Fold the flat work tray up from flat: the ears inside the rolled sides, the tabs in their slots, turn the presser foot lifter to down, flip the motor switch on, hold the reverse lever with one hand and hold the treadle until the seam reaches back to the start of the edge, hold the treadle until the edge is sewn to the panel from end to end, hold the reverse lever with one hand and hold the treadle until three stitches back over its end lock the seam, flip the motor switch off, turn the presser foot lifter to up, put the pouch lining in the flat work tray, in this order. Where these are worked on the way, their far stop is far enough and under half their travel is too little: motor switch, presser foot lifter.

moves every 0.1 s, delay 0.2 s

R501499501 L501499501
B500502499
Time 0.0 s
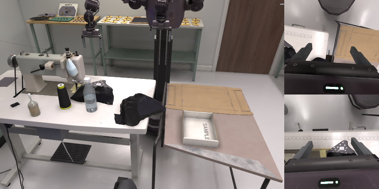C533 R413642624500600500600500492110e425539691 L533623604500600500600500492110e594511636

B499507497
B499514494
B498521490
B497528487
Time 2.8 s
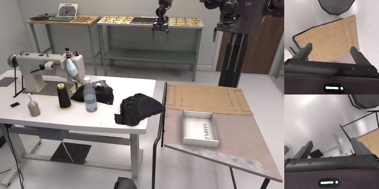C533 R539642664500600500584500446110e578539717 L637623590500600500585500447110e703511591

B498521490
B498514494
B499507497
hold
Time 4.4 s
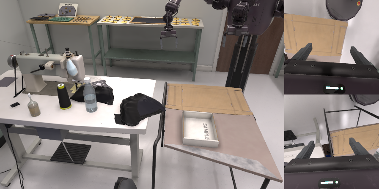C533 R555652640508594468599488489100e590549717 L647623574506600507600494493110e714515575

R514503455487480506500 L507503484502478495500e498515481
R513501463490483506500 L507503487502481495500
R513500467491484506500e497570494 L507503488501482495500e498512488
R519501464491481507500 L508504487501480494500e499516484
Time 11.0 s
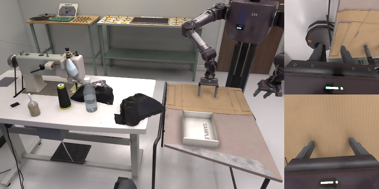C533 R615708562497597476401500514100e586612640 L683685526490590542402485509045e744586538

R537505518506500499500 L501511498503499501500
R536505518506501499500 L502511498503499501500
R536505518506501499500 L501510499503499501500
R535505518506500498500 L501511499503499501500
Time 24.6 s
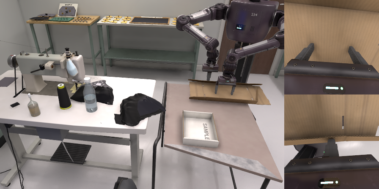C533 R628703615501600500401501514000e576606662 L647709571500600500401500514099e706602547

R458505516
R457506498500500499500
R469503478499500494500
R485500464499500490500
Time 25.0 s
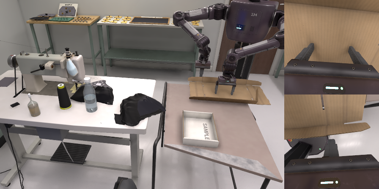C533 R613705626501600500401501515000e574602680 L647709571500600499401500514099e706602547

R499499461498500489500
R511500465498500489500
R521500471498500489500
R529500478498500489500
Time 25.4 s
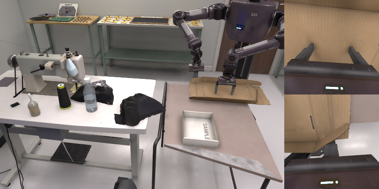C533 R607705613513599498402514514000e574602675 L647709571500600500401500514099e706602547

R534500487498500489500
R535500498498500489500
R534499509498500489500
R528499513499501490500
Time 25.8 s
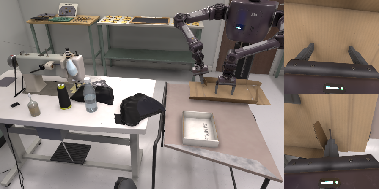C533 R621705604532595495406532514000e575607669 L647709571500600500401500514099e706602547

R515500508
hold
R500500500
hold
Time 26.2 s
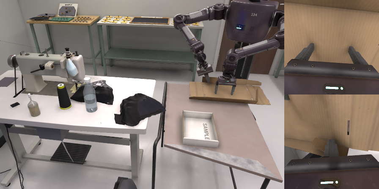C533 R630705607542591493410542514000e575608673 L647709571500600499401500514099e706602547

R492500499499500501500
R471500497498500504500
R454499496498500506500
R448498495498501506500
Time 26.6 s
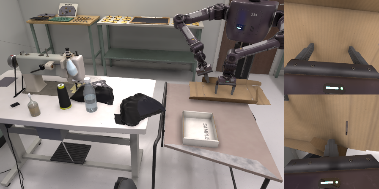C533 R627705607541591492410541513000e575608673 L647709571500600499401500514099e706602547

R453496487497501507500
R465492473497500507500e499493485
R478489460497500507500e500494471
R488487453498501507500
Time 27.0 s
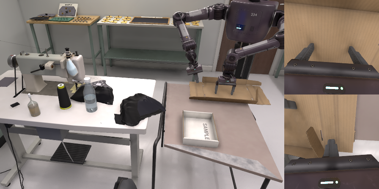C533 R606703603531594488406533513000e574604677 L647709571500600499401500514099e706602547

R493486452498501507500
R495485451497501507500
R495486450497501507500
R495490450497500508500
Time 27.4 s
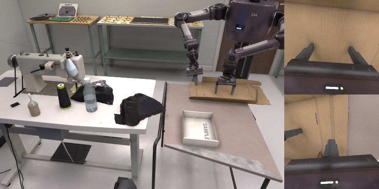C533 R601698582522596485404524512000e575602662 L647709571500600500401500514099e706602547

R495493450497500508500
R495496449497501507500
R494499449497501507500
R494503450497501507500
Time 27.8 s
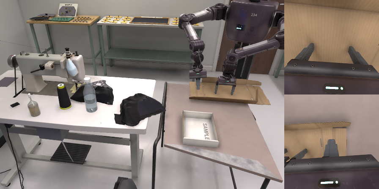C533 R598693560511597480402514512000e580601645 L647709571500600499401500514099e706602547

R496512457497501507500
R498530474497501507500
R500536495497500505500
R501522519500499498500
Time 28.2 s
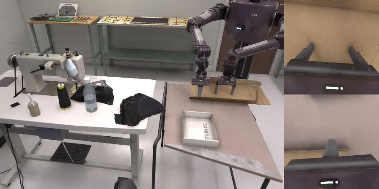C533 R596697540501597476401504513000e592603627 L647709571500600500401500514099e706602547

R501505535503499492500
R503500540504499490500
R509501538504499489500
R518503534505499489500
